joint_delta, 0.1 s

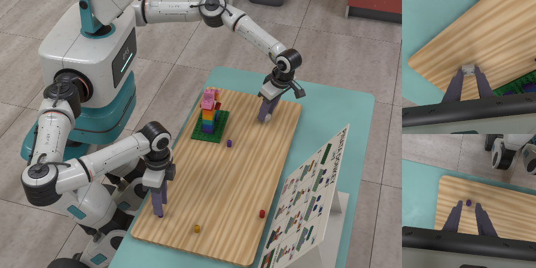R joints 91 79 -88 128 -88 92 -131, 342 -329 55, 0 0 -100, 0 100 0, 33. L joints 99 7 -121 44 -61 93 1, 557 162 34, -24 14 -96, -49 -87 0, 30. Torso joints 197. Base. Camera 733 -1436 1348, -18 73 -66, 97 24 0

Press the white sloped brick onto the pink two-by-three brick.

R500501500500500500500500 L504491503480502515492490 B500500500
